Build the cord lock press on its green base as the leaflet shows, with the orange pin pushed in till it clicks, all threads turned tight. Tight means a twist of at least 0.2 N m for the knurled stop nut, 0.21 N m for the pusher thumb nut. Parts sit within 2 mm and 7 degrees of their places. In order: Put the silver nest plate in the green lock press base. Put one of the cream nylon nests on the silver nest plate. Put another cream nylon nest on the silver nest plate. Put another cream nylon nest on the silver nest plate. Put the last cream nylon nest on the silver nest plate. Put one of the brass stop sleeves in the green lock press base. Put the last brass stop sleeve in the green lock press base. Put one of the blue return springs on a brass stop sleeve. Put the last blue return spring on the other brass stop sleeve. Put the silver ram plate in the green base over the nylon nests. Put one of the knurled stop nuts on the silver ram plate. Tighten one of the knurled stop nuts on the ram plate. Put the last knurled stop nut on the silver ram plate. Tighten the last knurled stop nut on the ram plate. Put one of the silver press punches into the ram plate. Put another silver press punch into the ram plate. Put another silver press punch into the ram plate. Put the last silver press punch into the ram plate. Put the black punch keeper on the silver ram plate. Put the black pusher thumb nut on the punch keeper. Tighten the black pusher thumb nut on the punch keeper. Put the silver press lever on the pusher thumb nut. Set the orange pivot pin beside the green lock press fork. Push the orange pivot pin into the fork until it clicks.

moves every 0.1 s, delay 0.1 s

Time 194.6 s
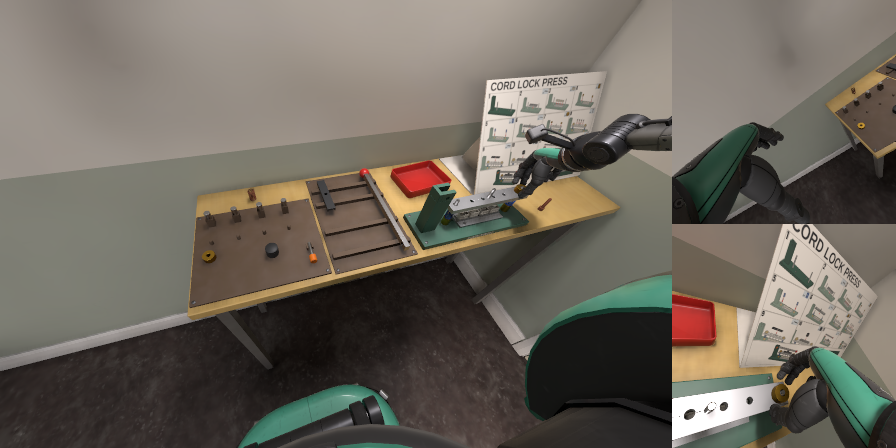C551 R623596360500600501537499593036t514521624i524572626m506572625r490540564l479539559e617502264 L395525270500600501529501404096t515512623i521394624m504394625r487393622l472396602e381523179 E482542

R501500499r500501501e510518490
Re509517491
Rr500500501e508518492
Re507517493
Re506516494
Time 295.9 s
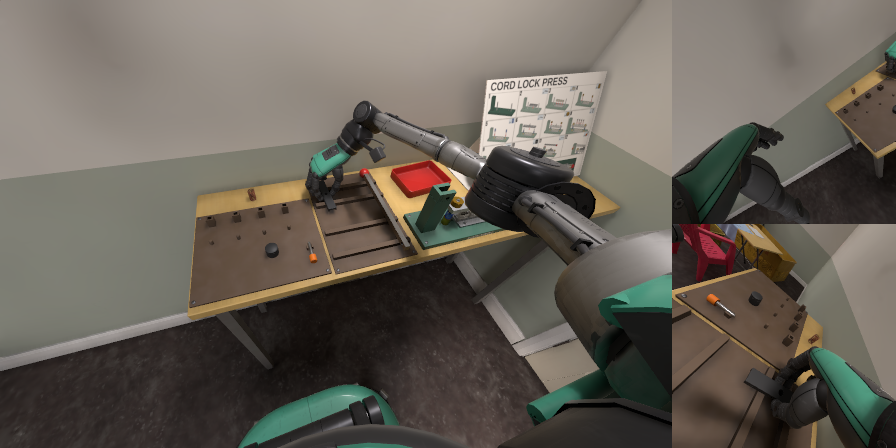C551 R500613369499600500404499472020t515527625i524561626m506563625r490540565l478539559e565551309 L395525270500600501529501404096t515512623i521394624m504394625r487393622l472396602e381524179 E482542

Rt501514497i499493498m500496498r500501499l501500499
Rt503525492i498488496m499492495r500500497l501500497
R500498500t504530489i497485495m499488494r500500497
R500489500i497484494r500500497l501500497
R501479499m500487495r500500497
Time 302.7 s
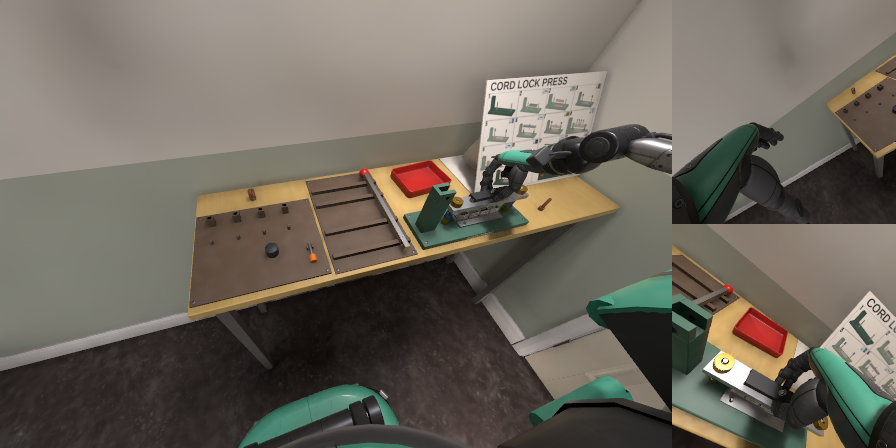C551 R600594354499600501476499597021t514527624i523562626m506563626r490543556l478541551e626524251 L395525270500600501529501404096t515512623i521394624m504394625r487393622l472396602e381524179 E482542

Rt501493500i500510500m500508500r500500503l500499502
Rt501492500i500512500m500510500r500499504l501498505
Rt501495500r500498507l500499504
hold
Rr500501503l500500502
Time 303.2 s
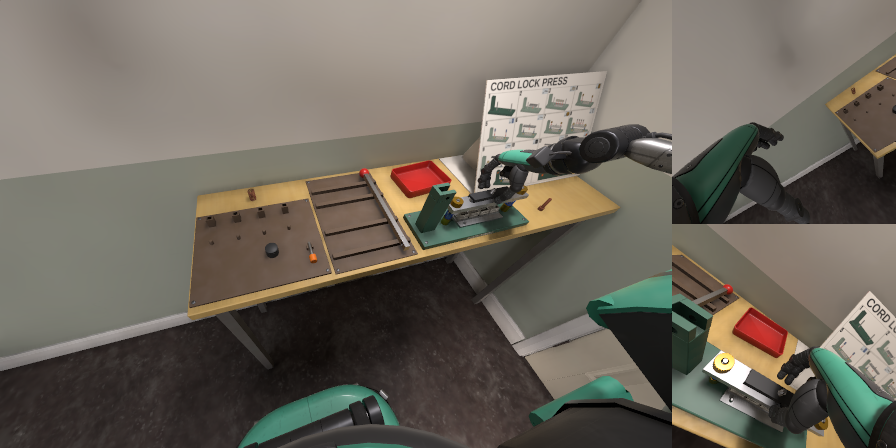C551 R600594354499600501476499597039t515519624i523574626m506573626r490541561l478540555e626524251 L395525270500600501529501404096t515512623i521394624m504394625r487393622l472396602e381524179 E482542

Ri500500499r500500502
R500494499r500500502
R500483499l501500502
R492475498r500500501
R478472495500499500500r500499501
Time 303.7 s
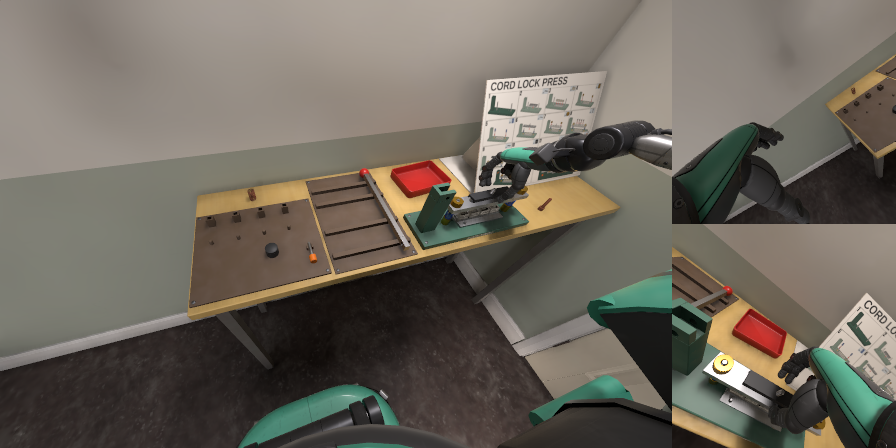C551 R600591354499600501476499597041t515519624i523575625m506574626r490541565l478540558e626523250 L395525270500600501529501404096t515512623i521394624m504394625r487393622l472396602e381524179 E482542

R464475491500498500500l500499501
R454480489500498500500
R449486487500498500500
R447488487500498500500e499506510
R447491487499497500500
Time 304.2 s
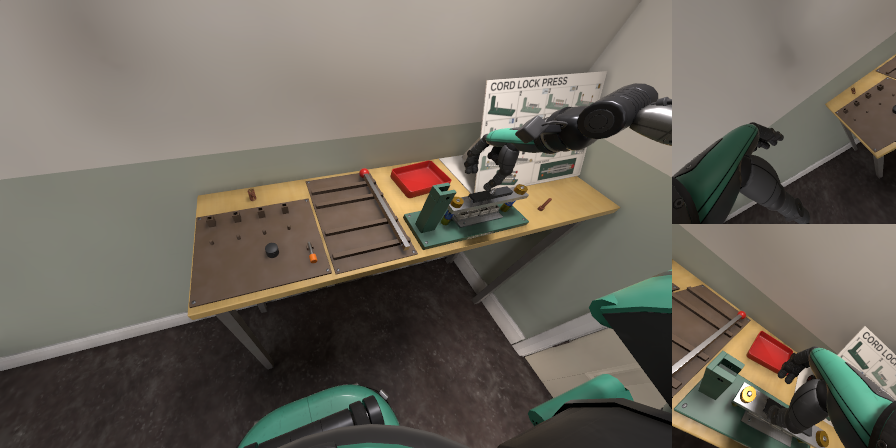C551 R582580350500600502474498597041t515519624i523575625m506574626r490540566l478539559e626522250 L395525270500600501529501404096t515512623i521394624m504394625r487393622l472396602e381524179 E482542

R447496487499497500500
R446501487499497501500
R446505487500497501500
R447508486
R448511486500498500500
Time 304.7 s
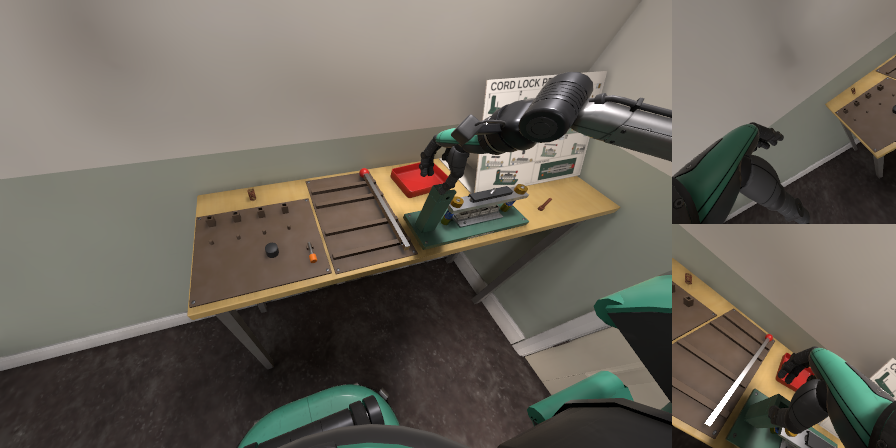C551 R554578343499600501469499595041t515519624i523575625m506574626r490540566l478539560e624527260 L395525270500600501529501404096t515512623i521394624m504394625r487393622l472396602e381524179 E482542

R448513487500497500500
R448515487500497500500
R449515487500498500500
R449515487499498500500e471520539
R448515487500497500500
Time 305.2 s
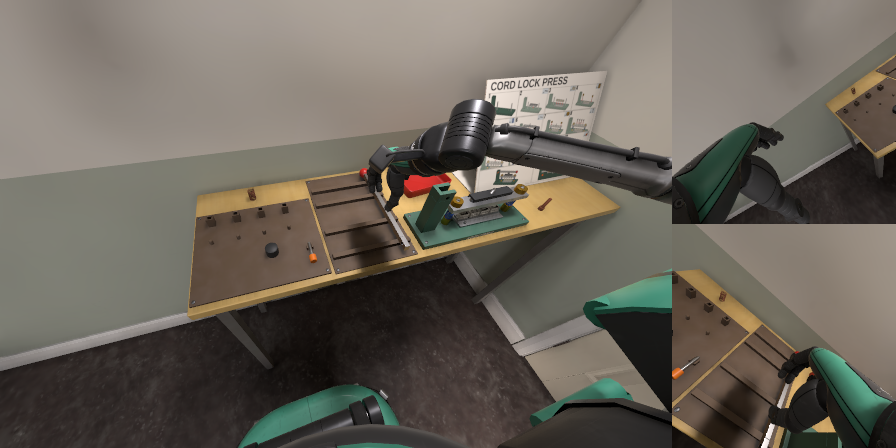C551 R527585337499600501466499594041t515519624i523575625m506574626r490540566l478539560e615536279 L395525270500600501529501404096t515512623i521394624m504394625r487393622l472396602e381524179 E482542

R448514487500497500500
R449515486500498500500
R449515487500498500500
R449515487500497500500e454519525
R448514487e453515522
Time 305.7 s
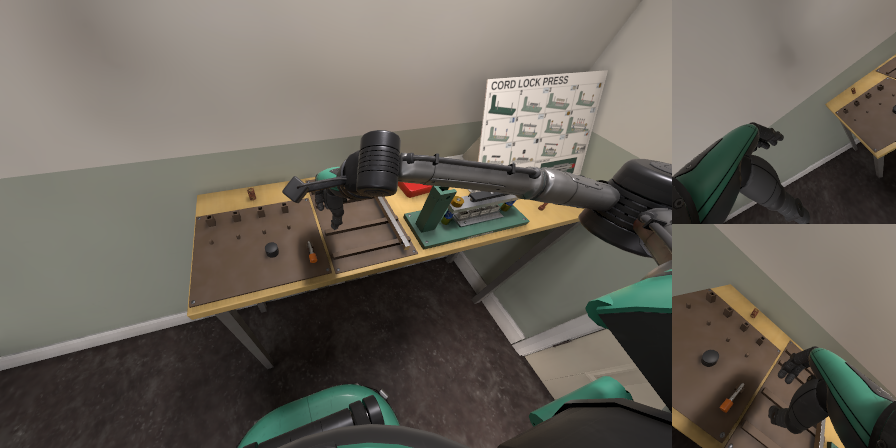C551 R500593330499600500462500592041t515519624i523575625m506574626r490540566l478539560e595548297 L395524270500600501529501404096t515512623i521394624m504394625r487393622l472396602e380524179 E482542

R449514487500498500500e452514518
R451515487501498500500e453515513
R460517489501498500500e462514507
R473519493500498501500e475512502
R486518496e488509500
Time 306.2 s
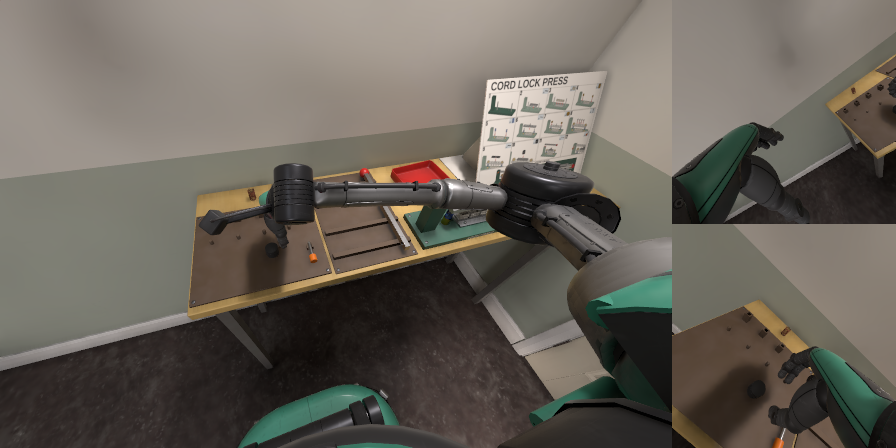C551 R475601324500600500458500591041t515519624i523575625m506574626r490540566l478539560e571555306 L395525270500600501529501404096t515512623i521394624m504394625r487393622l472396602e381524179 E482542

R496513499
R500507500
hold
R500501500
hold
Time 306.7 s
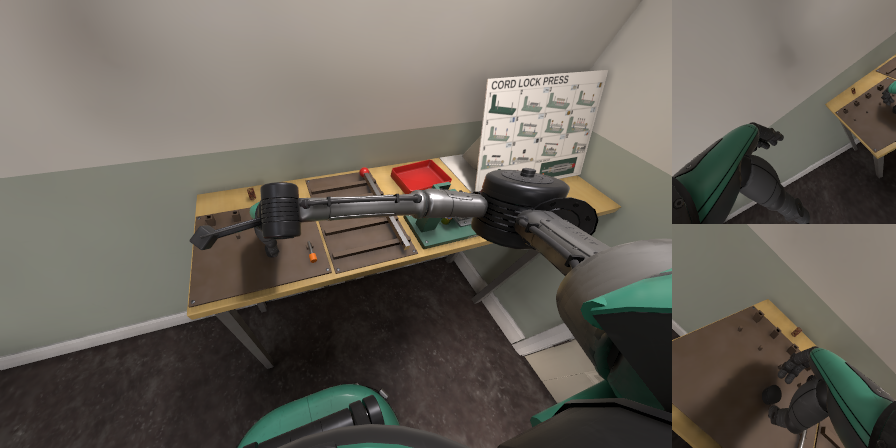C552 R471607323499600500457500590041t515519624i523575625m506574626r490540566l478539560e568558306 L395524270500600501529501404096t515512623i521394624m504394625r487393622l472396602e380524179 E482542

hold
hold
R500505500
R499511499500500499500
R499514499
R499513500
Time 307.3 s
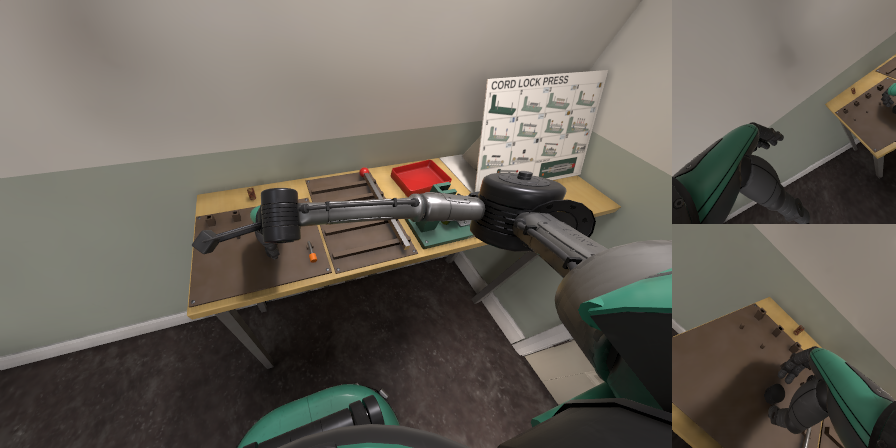C552 R471610323500600500457500590041t515519624i523575625m506574626r490540566l478539560e568559306 L395524270500600501529501404096t515512623i521394624m504394625r487393622l472396602e380524179 E482542

R500509500
R500506500
hold
hold
hold
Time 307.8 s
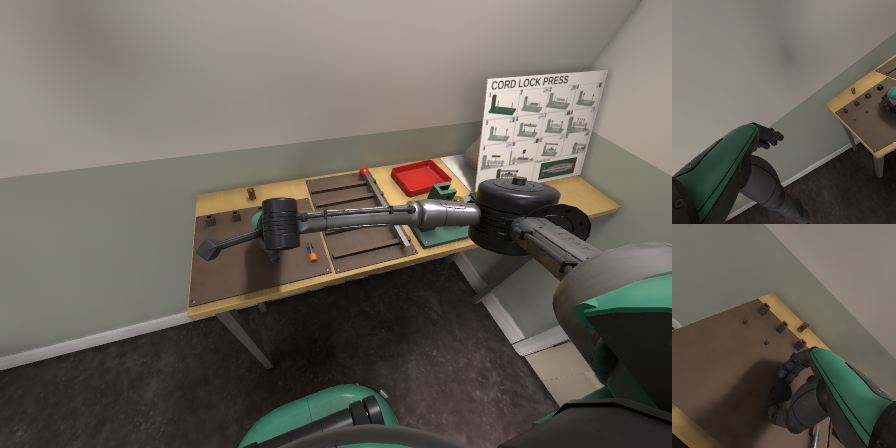C552 R470613323500600500457500590041t515519624i523575625m506574626r490540566l478539560e567561305 L395524270500600501529501404096t515512623i521394624m504394625r487393622l472396602e381524179 E482542

Rt500506500i501496500m500494499
hold
Rt500505500i500496500m500494500
Rt500505500i500496500m500496500
Rt500504500i500496500m500495500
Rt500505500i500496500m500495500
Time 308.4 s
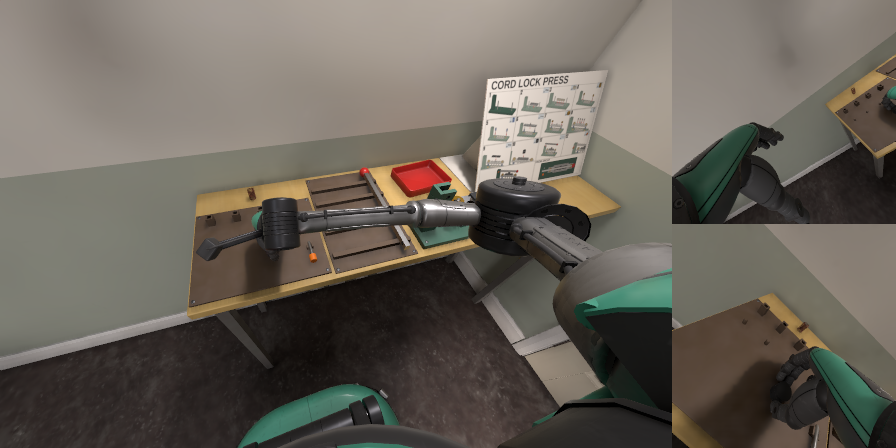C552 R470613323500600500457500590026t515526625i524569625m506567625r490540566l478539560e568561305 L395524270500600501529501404096t515512623i521394624m504394625r487393622l472396602e381524179 E482542

Rt500500499i500496500m501500500
Ri500496500m500501499
Ri500496500
Rt500499500i500495500
Rt500502500i500499500m500499500
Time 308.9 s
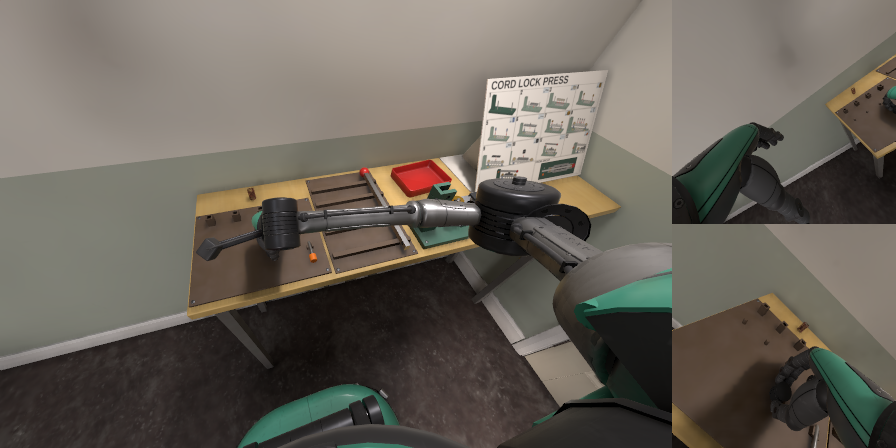C552 R470613323500600500457500590024t515526624i524563625m506566625r490540566l478539560e568561305 L395524270500600501529501404096t515512623i521394624m504394625r487393622l472396602e381524179 E482542

Rt501508499i499499499m500497499r500501498l501501499
Rt501509498i499499499r500500497l501500497
Ri499497499m500497499r500500497l501500497
R501494500t501508498i499495499m500496499r500500497l501500497
R501485500t501509498i499494498m500495499r500500497
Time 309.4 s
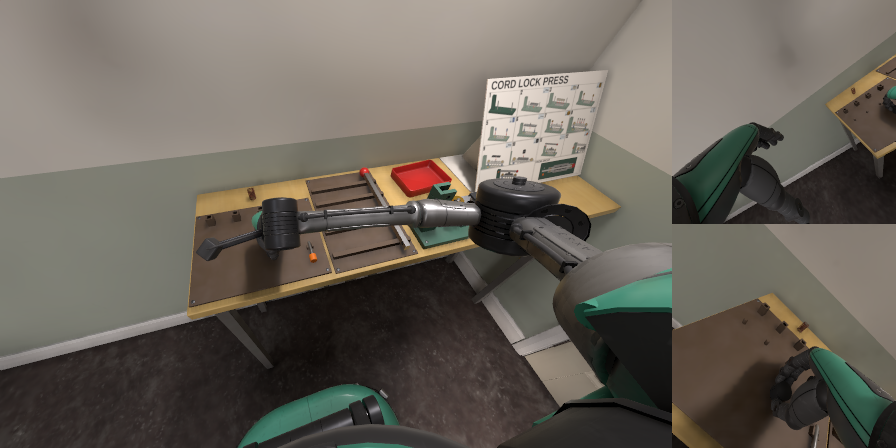C552 R470613323500600500457500590021t515528624i524564625m506565625r490540563l479539557e568561305 L395524270500600501529501404096t515512623i521394624m504394625r487393622l472396602e381524179 E482542

R509477503t501510498i499493498r500500497l500500498
R523475508500498500500m500495498r500500497l500500498e526483500
R537476514500497500500t501512497l500500498e540479496
R546479517500496500500r500501497l500501498e548479490
R549481518500496500500e550480485
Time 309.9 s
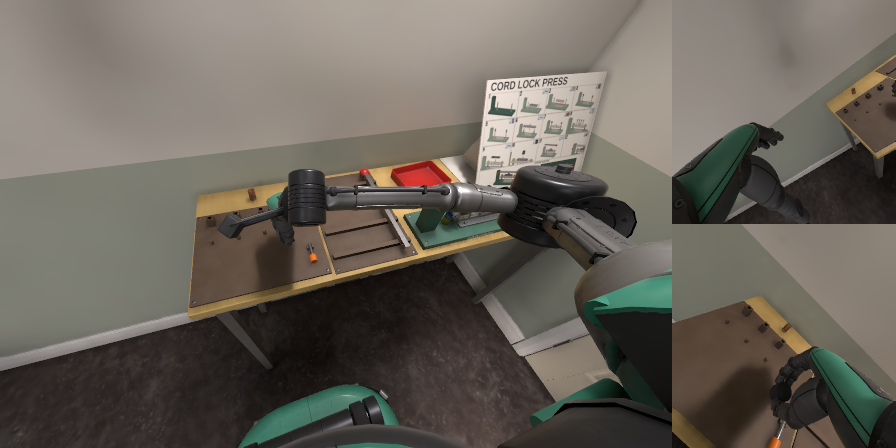C551 R481603327500600500455499589020t515528624i524563625m506564624r490540559l479539553e577555305 L395525270500600501529501404096t515512623i521394624m504394625r487393622l472396602e381524179 E482542

R549481518500496500500l500501499
R549480517500497500500r500501499l500501499
R549480517500497500500t500511498i499495499
R549481516499496500500r499501499l500501499
R550481516499496500500r499501499
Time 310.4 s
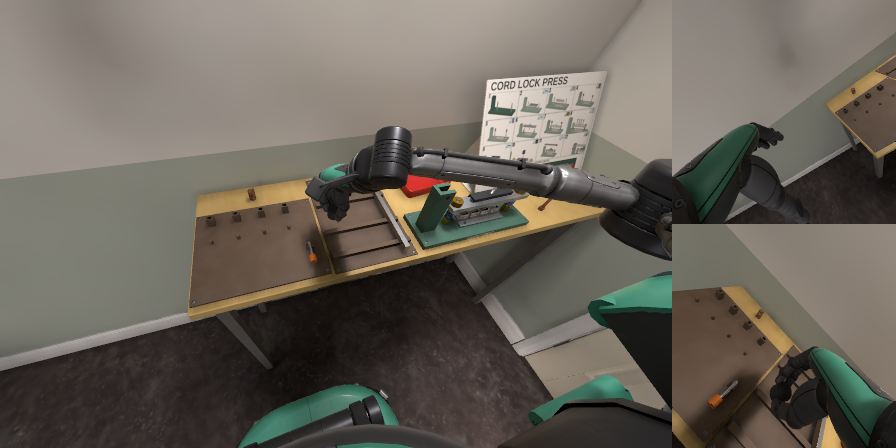C551 R507593336499600501449499586020t515528624i524563625m506565625r490541557l478541551e601544294 L395525270500600501529501404096t515512623i521394624m504394625r487393622l472396602e381524179 E482542

R550481516500497500500
R550481515500497500500t501511497i499494498r500501500
R550481514500496499500t501510497
R551480514500496499500
R551481512500496500500t502511497
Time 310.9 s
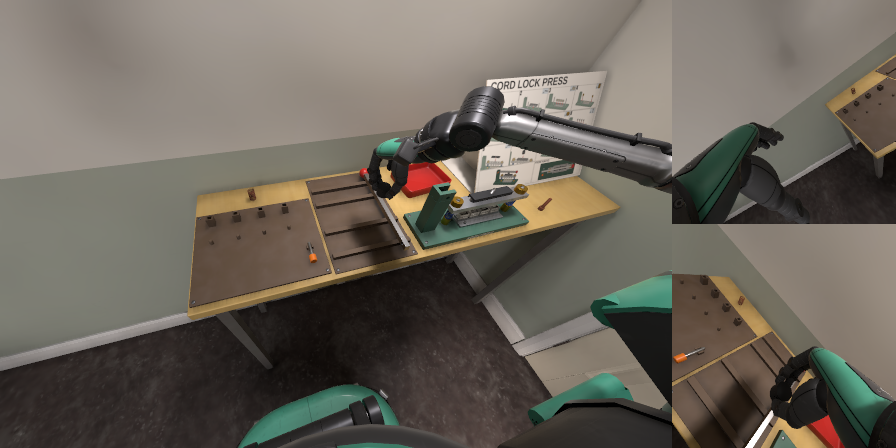C551 R534583343500600501443499582020t514528624i524563625m506565625r490543556l478542551e617534276 L395525270500600501529501404096t515512623i521394624m504394625r487393622l472396602e381524179 E482542

R552483510499497500500
R553487509499496500500t502513496m499494498
R554492509500496500500t501511497m500495499
R554497508500496500500t501511497e507494478
R554500508500496500500t501513497i499493498m500494498e505498482
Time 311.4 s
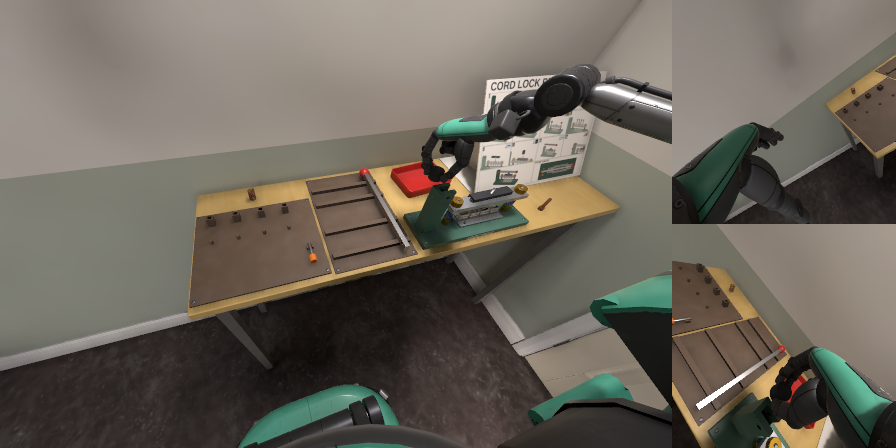C551 R561576348499600501438499578020t515529624i524563625m506565625r490543556l478542551e624527261 L395525270500600501529501404096t515512623i521394624m504394625r487393622l472396602e381524179 E482542

R555502508500496500500t501514496i499492498m499493497
R555504508500496499500t501515495m499492497
R554506508500496499500
R552507508500497499500
R544509507500497499500
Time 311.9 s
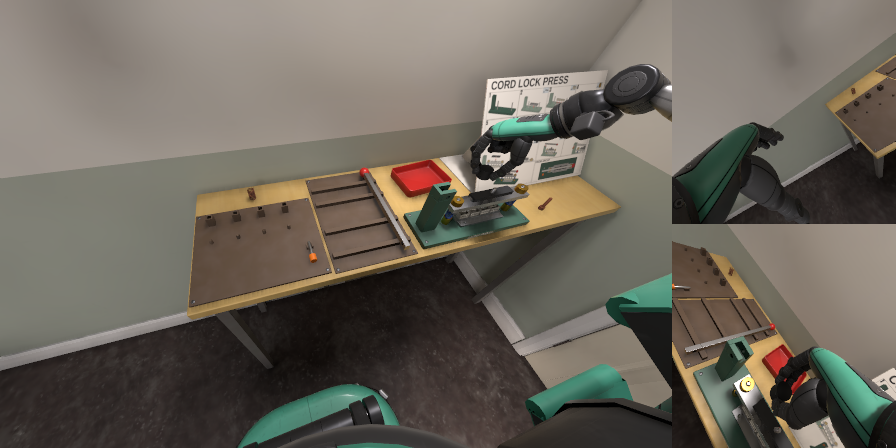C551 R590578352500600500432500574019t515529624i524563625m505564625r490543556l478542551e625525254 L395524270500600501529501404096t515512623i521394624m504394625r487393622l472396602e380524179 E482542

R530514505
R515516502500498500500
R506512501t501512497i499493498m500494498
R501507500t501510498i499494498m501496498
R499503500
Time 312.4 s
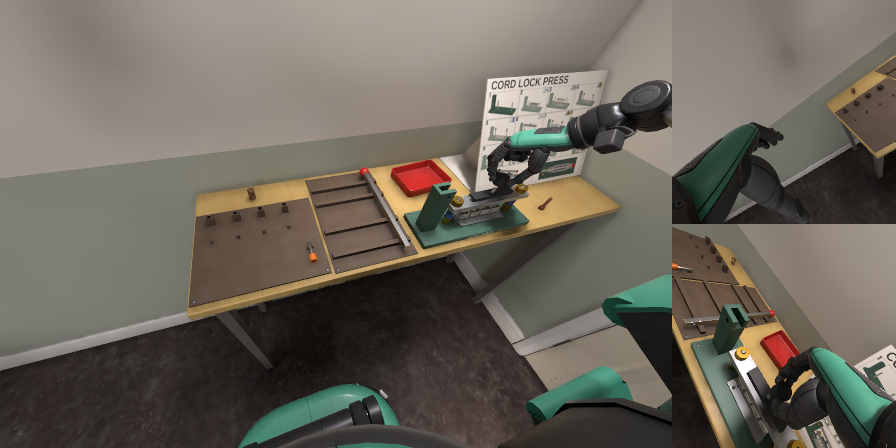C552 R601584353500600500430500571020t515529624i524563625m506564625r490543556l478542551e625526255 L395524270500600501529501404096t515512623i521394624m504394625r487393622l472396602e380524179 E482542

R499501500
hold
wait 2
R500501499
R499503499499500501500
R499504499
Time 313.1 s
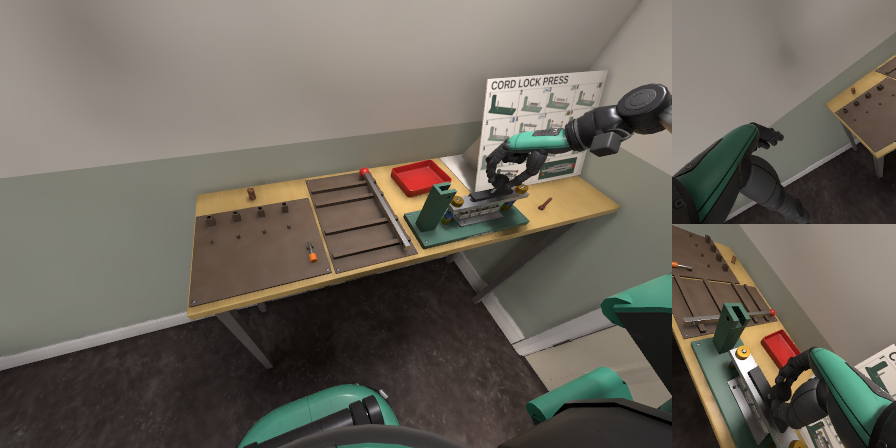C551 R601585353500600500430500571020t515528624i524562625m507564624r490543556l478542551e625526255 L395524270500600501529501404096t515512623i521394624m504394625r487393622l472396602e380524179 E482542

R500504500500500501500
R500503500
R500502500
R500502500
R500502500
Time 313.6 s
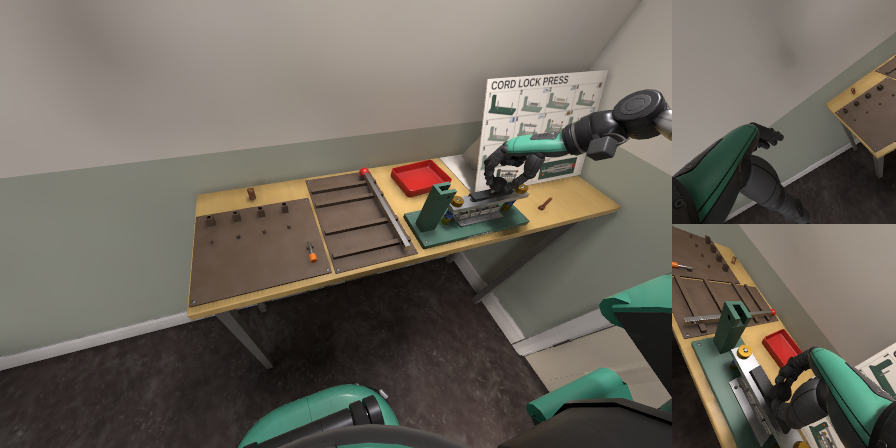C551 R600587353498600500430499571020t515528624i524562625m507564624r490543556l478542551e625526256 L395524270500600501529501404096t515512623i521394624m504394625r487393622l472396602e380524179 E482542

R500502500
R500502500
R500503500
R500504500
R500503500
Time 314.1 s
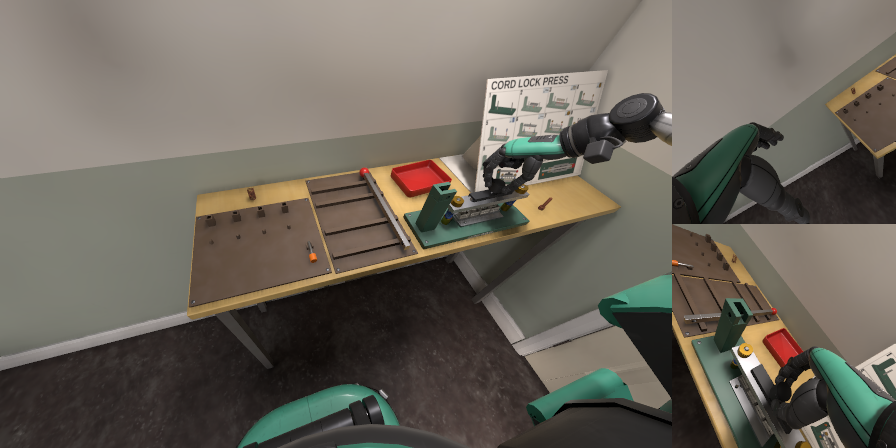C551 R600589353499600500430499571020t515528624i524562625m507564624r490543556l478542551e625526256 L395524270500600501529501404096t515512623i521394624m504394625r487393622l472396602e380524179 E482542

Rt502512497m499495499
R500500500t501511497i499495499m499496499
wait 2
R500500500500507500500
R500500500500515500500
R500500500500518500500
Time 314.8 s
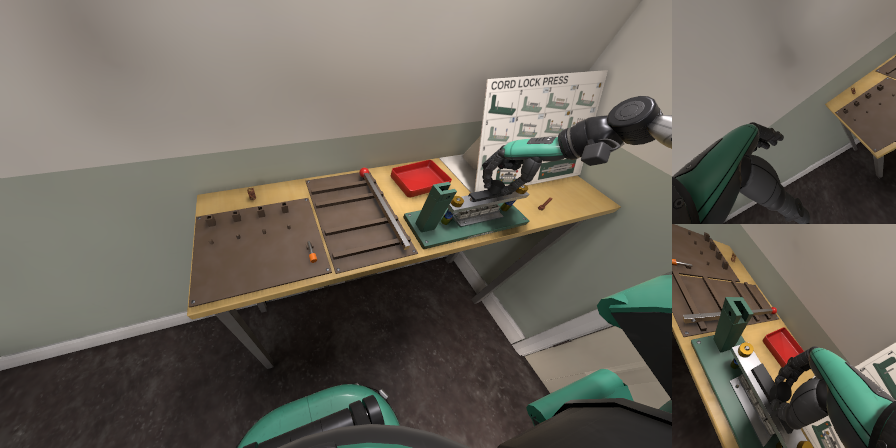C551 R600589353498600500432499574020t515528624i524562625m506564625r490543556l478542551e625526255 L395524270500600501529501404096t515512623i521394624m504394625r487393622l472396602e380524179 E482542

R500500500500518500500
R500501500500518500500
R500501500500519500500
R500501500500518500500e501498494
R500501500500518500500t503513497i499494498m500495499
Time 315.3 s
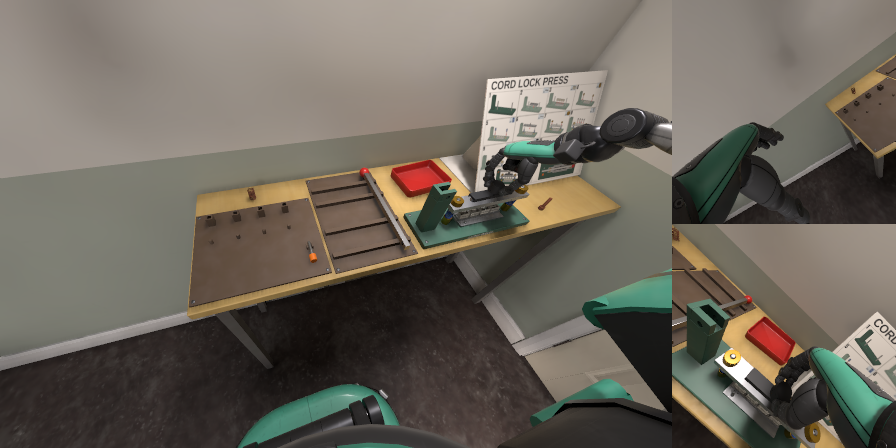C551 R600589353498600500460499592020t514528624i524562626m506564625r490543556l478542551e626523251 L395524270500600501529501404096t515512623i521394624m504394625r487393622l472396602e381524179 E482542

R500500501500518500500t503512497
R500501500499518500500t503511497i499495498m500496499
R500501500499518500500t502513497i499494498m500495498
R500501500500517500500t503514496i499493498
R500501500500511500500t503516496i498492498m500494498
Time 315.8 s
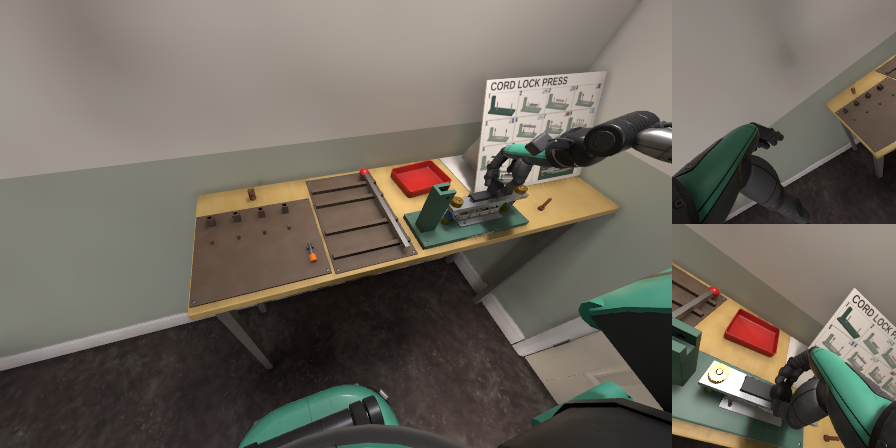C551 R600590354499600500491499600020t515528624i524562625m506564625r490543556l478542551e626522250 L395525270500600501529501404096t515512623i521394624m504394625r487393622l472396602e381524179 E482542

R500500500500505500500
hold
Ri499492497
Rt502510497i499495498m500496498
Rt501503499i500498499m500499499
Rt500499500i500501500m500501500
Rt500499500i500501500m500501500
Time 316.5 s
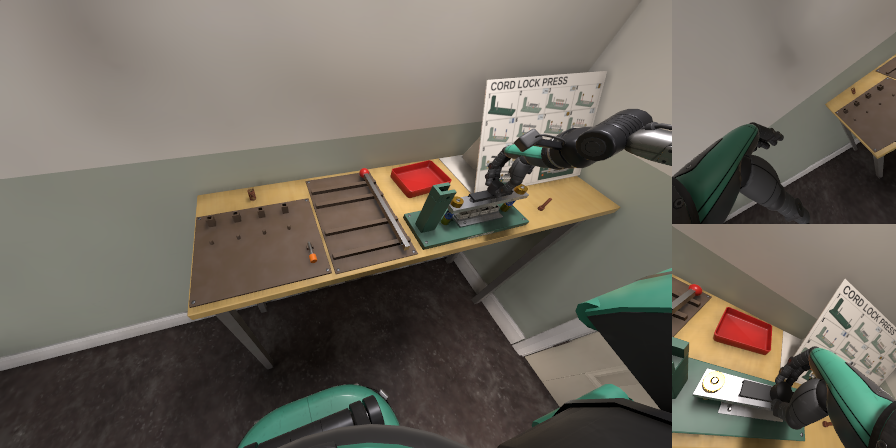C551 R600590354499600501501499600022t515527624i524564625m506565625r490543556l478542551e626522250 L395525270500600501529501404096t515512623i521394624m504394625r487393622l472396602e381524179 E482542

Rt500499500i499502500m500502500
Rt500498500i499503500m500503500
Rt500495500i500507500m500506500r500499501l500499501
Rm500504500r500499504
R500500500l501498505
Rr500499507l501499503
R500500500500499500500t501500500r500499505l501499505
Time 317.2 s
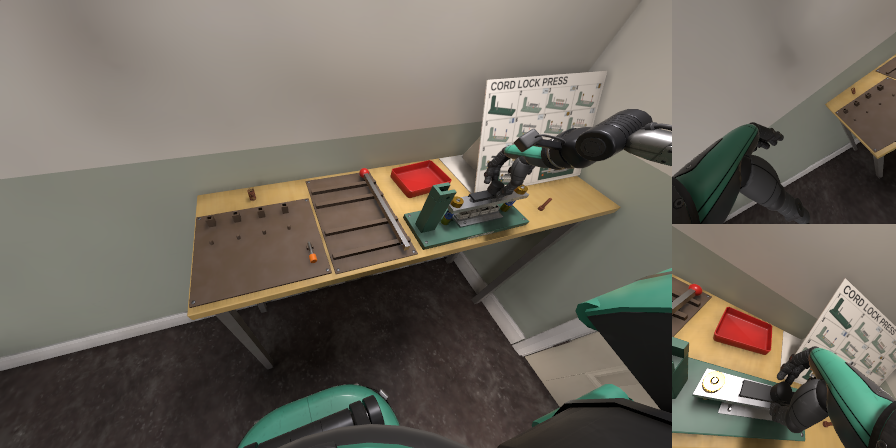C551 R600590354499600501501499600034t514522624i524571625m506571625r490542559l478540553e626522250 L395525270500600501529501404096t515512623i521394624m504394625r487393622l472396602e381524179 E482542

R500499501500495500500r500499504
R500497501500491500500r500500502l500500504
R500496501500489499500l500500502
R501496501500488499500r500500501
R500497501499488500500
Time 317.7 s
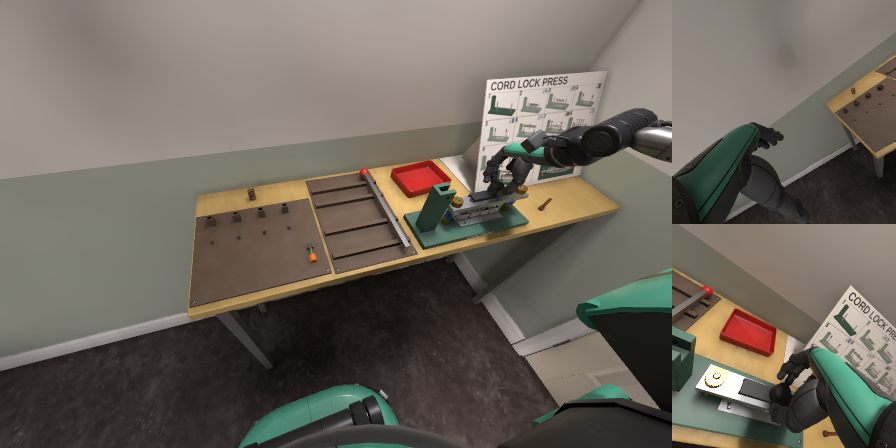C551 R600589354499600501491499600034t515522624i524571625m506571625r490540565l478539559e626522250 L395525270500600501529501404096t515512623i521394624m504394625r487393622l472396602e381524179 E482542

R500497501499490500500
R500498500500493500500
R500499500500495500500
hold
R500499500500499500500
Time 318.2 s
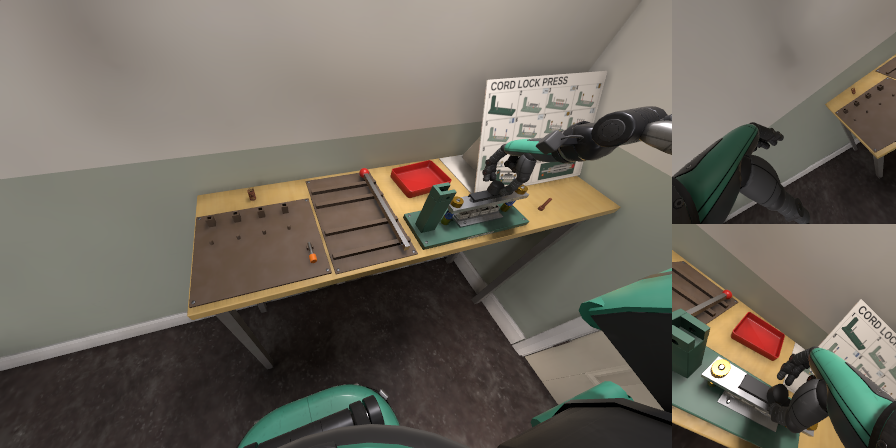C551 R600588354500600500475500597034t515522624i524571625m506571625r490540566l479539559e626522250 L395525270500600501529501404096t515512623i521394624m504394625r487393622l472396602e381524179 E482542

hold
hold
hold
R492499503
R485499508500499500500
R485499513
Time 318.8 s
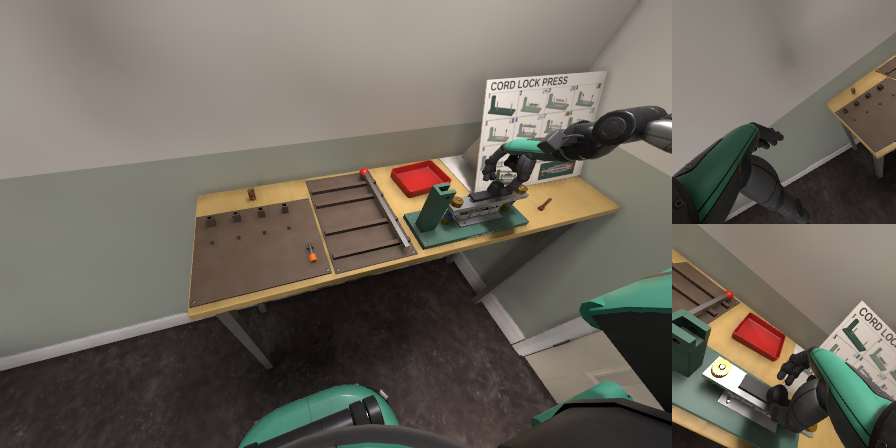C551 R599588355500600500474500597035t515522624i524571625m506571625r490540566l479539559e626523251 L395525270500600501529501404096t515512623i521394624m504394625r487393622l472396602e380524179 E482542

R491499517m501500501
R498498518t500507500
R505499518t497510499
R511499513t494510499
R516500507t491507499
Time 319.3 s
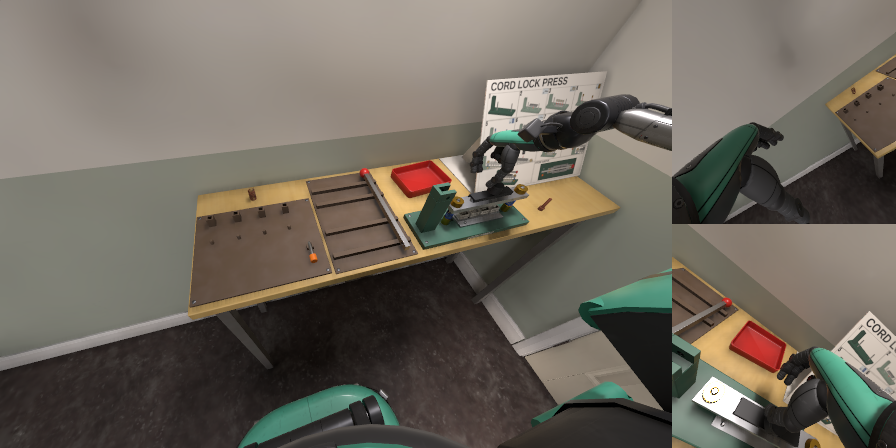C551 R596587362499600500473500596036t522520625i524571625m507571626r490540566l479539559e625526259 L395525270500600501529501404096t515512623i521394624m504394625r487393622l472396602e381524179 E482542

R517500499t493502500
R515501493t496499500
R509501487t499496500
R502501485t501495500
R496501485t503494501
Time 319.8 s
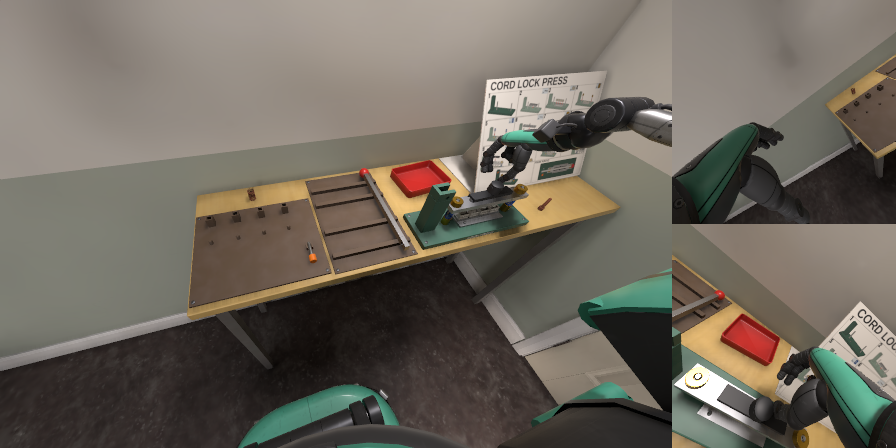C551 R602588361500600500473500596028t511528623i524571625m507571626r490540566l479539559e625525256 L395525270500600501529501404096t515512623i521394624m504394625r487393622l472396602e380524179 E482542

R490501487t505493501
R484500493t508493502
R482499500500500500500t510497501
R484499508t510502501
R488499514t508506500
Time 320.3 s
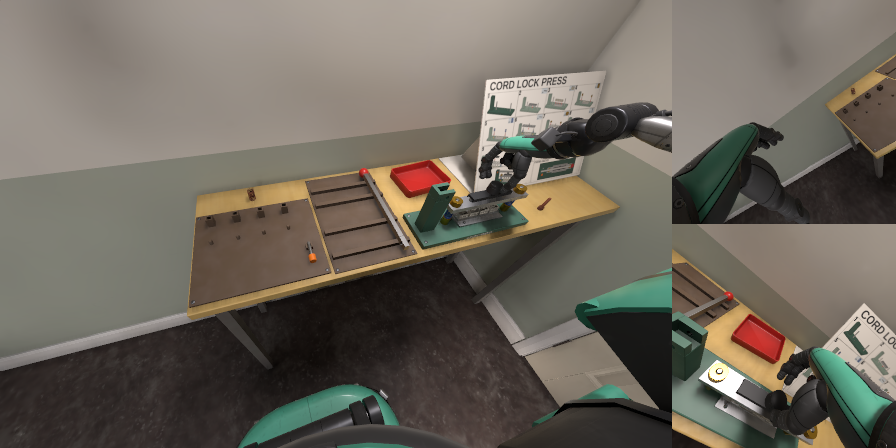C551 R598588357500600500473500596042t512515625i524571625m507571626r490540566l479539559e625523253 L395525270500600501529501404096t515512623i521394624m504394625r487393622l472396602e380524179 E482542

R495499517t504510499
R503499517t500511499
R510499512t497509499
R515499506t495506499
R515500499t494502500
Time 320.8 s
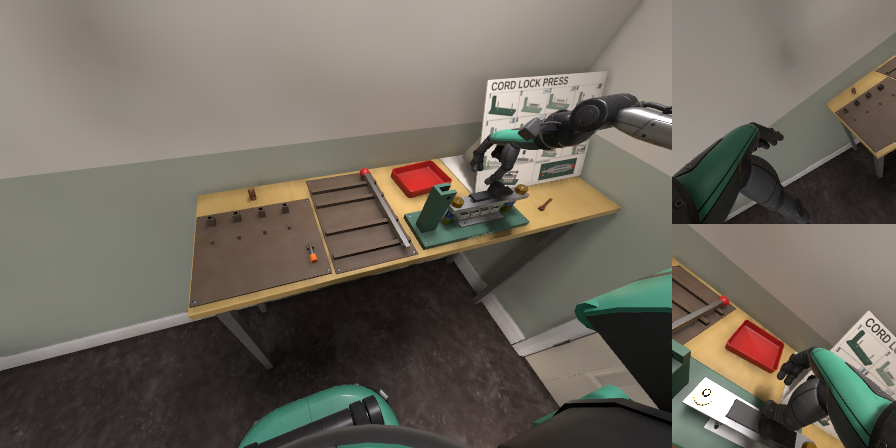C551 R597587363500600500473500596032t522525624i524571625m507571626r490540566l479539559e624526259 L395525270500600501529501404096t515512623i521394624m504394625r487393622l472396602e381524179 E482542

R514501493t494498500
R509502487t494495501
R504502483t494491501
R496502483t498489502
R489501486t502488502
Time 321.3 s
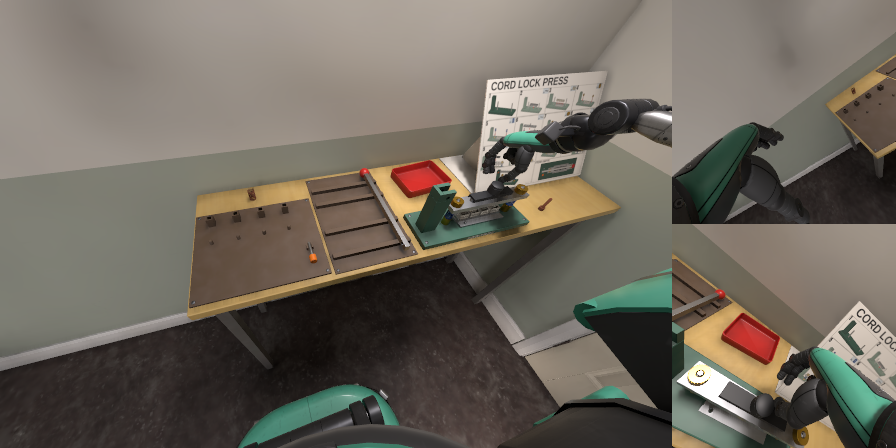C551 R603588360500600500473500596025t511531623i524571625m507571626r490540566l479539559e625524255 L395525270500600501529501404096t515512623i521394624m504394625r487393622l472396602e381524179 E482542

R484501493t505489502
R482500500t508494501
R484499508t508499501
R488499513t508505500
R495499516t506509500
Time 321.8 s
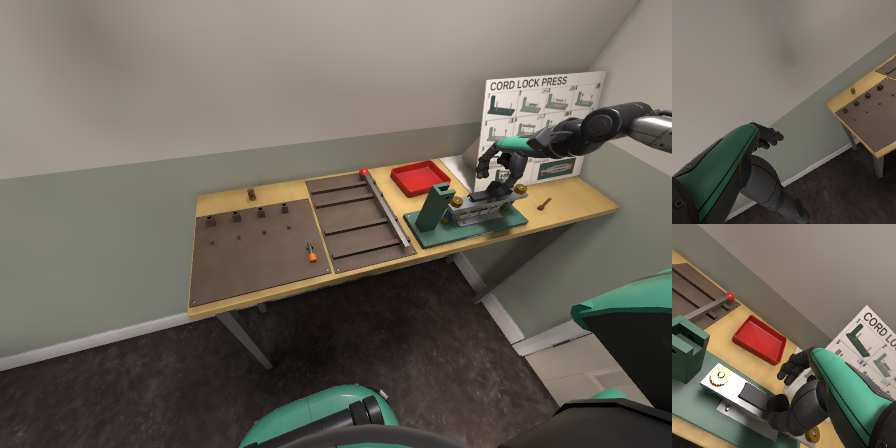C551 R597588358500600500473500596045t513511625i524571625m507571626r490540566l479539559e625523255 L395525270500600501529501404096t515512623i521394624m504394625r487393622l472396602e381524179 E482542

R501499517t502514499
R508499514t497516499
R514499509t495514498
R518500501t493509499
R515501493t491503499
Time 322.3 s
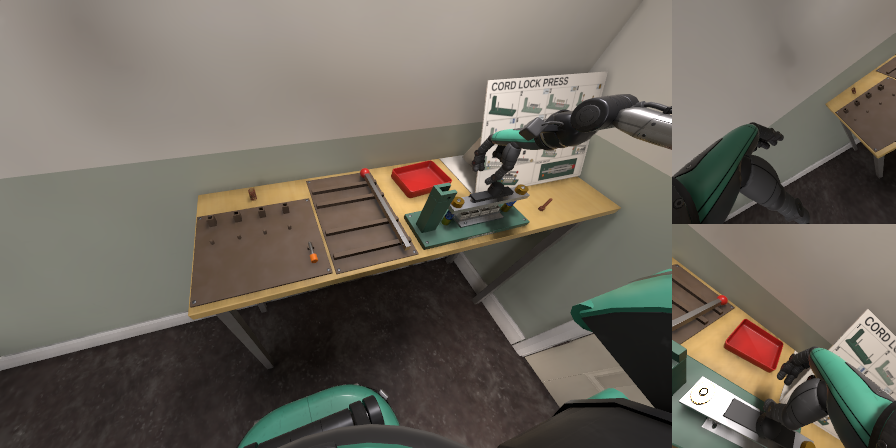C551 R599588364500600500473500596030t523526624i524571625m507571626r490540566l479539559e625526259 L395525270500600501529501404096t515512623i521394624m504394625r487393622l472396602e381524179 E482542

R509501487t492499500
R502501484t493494501e503497487
R495501484t497492501
R490501487t501489502
R485501493t505489503
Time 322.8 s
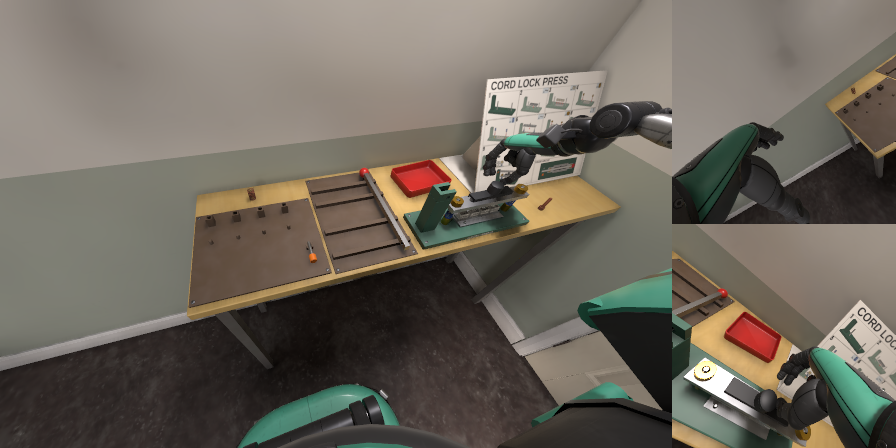C551 R602588358500600500473500596025t508531622i524571625m507571626r490540566l479539559e625524254 L395525270500600501529501404096t515512623i521394624m504394625r487393622l472396602e380524179 E482542

R482500500t509492502
R483499508t511497501
R486499513t512503501
R493499517t510510500
R501499518t505515499
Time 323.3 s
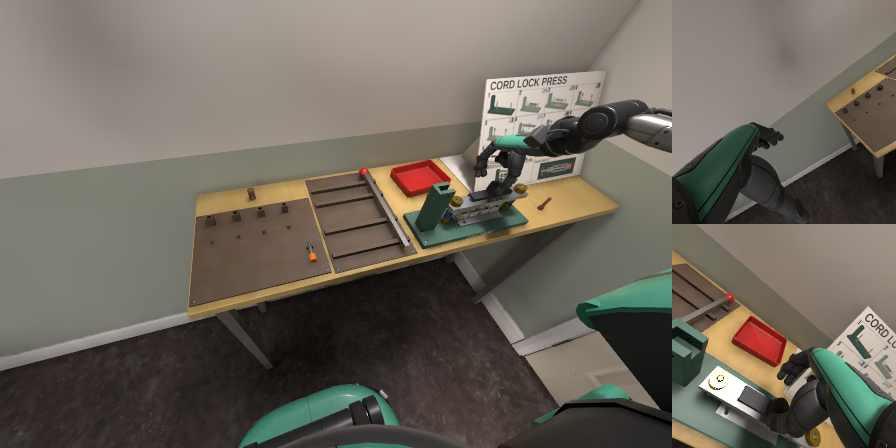C551 R596588359500600500473500596047t515509625i524571625m507571626r490540566l479539559e625524256 L395524270500600501529501404096t515512623i521394624m504394625r487393622l472396602e380524180 E482542

R509499514t499516499
R514499508t497513499
R517500501t492508499
R515501493t493501500
R509501487t492497500
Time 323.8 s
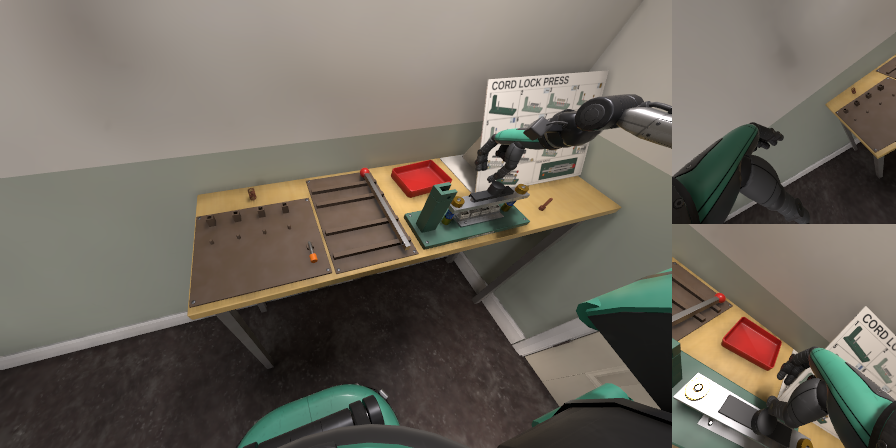C552 R600588363500600500473500596026t522530623i524571625m507571626r490540566l479539559e624526259 L395524270500600501529501404096t515512623i521394624m504394625r487393622l472396602e381524179 E482542

R503501484t494492501
R497500481t497489502
R493500480t500486503
R492499485t504485503
R494499493t507490502
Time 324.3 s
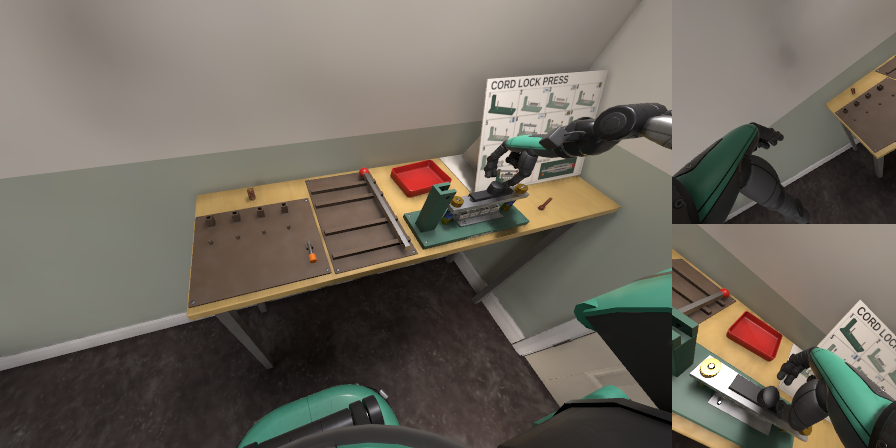C552 R602588356500600500473500596030t508526623i524571625m507571626r490540566l479539559e625522251 L395524270500600501529501404096t515512623i521394624m504394625r487393622l472396602e380524179 E482542

Rt503499500
Rt502503500
Rt500504499
hold
hold
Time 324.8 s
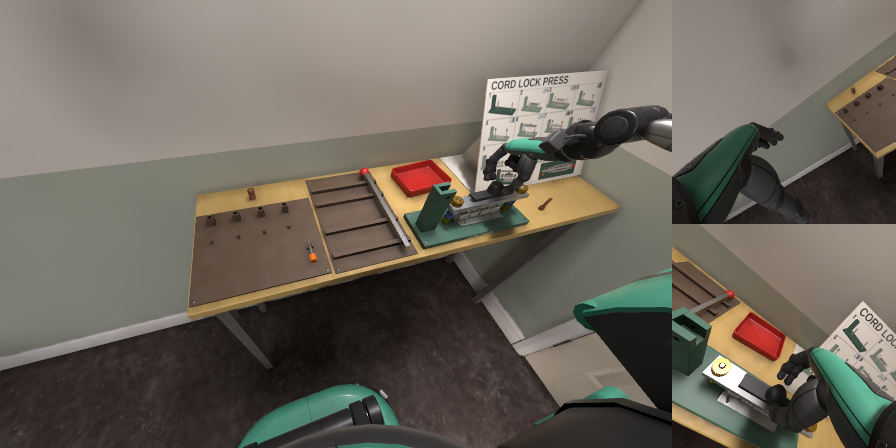C552 R601588354500600500473500596035t515521624i524571625m507571626r490540566l479539559e626522250 L395524270500600501529501404096t515512623i521394624m504394625r487393622l472396602e380524179 E482542

hold
hold
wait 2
R491500503
R483501508
R484501513
